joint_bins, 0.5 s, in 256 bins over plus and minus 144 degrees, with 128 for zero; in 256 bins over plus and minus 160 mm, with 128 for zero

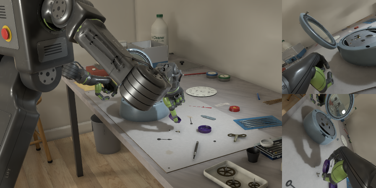R joints -21 59 -3 120 47 -44 -16, 369 -336 53, 16 -19 -97, 77 64 0, 27, tips 15 16 124, 15 73 125, 6 45 63, -10 43 56, -22 42 51. L joints 47 40 -94 109 -13 -45 95, 433 42 26, 22 -29 -93, -91 29 -31, 3, tips 17 -34 107, 18 -60 107, 6 -43 74, -10 -40 66, -21 -39 59. Torso joints 446. Base. Camera -620 -997 554, 73 60 -33, 62 -78 -4

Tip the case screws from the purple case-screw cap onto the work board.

124 132 125 130 125 139 116 33 128 128 128 128 128 128 128 128 128 128 128 128 128 128 128 128 128 128 128 128 128 128 8 128 128 128 128 128 128 128 128 128 128 128 128 128 128 128 128 128 128 128
